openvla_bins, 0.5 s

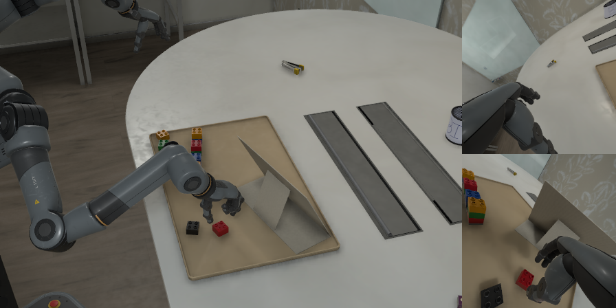R -27 154 1576, -1 79 62, 82 -35 46, 47, tips 16 15 124, 26 78 125, 6 78 124, -13 40 67. L -254 -354 1934, 0 79 62, -68 45 -57, 96, tips 17 13 122, 29 -106 123, 6 -107 125, -18 -107 121. Camera 2225, 0 -79 -62

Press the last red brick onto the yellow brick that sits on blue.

128 134 134 128 128 128 124 128 128 128 128 128 128 128 128 128 128 128 128 128 128 128 128 128 128 255 128 128 128 128 128 128 128 128 128 128 128 128
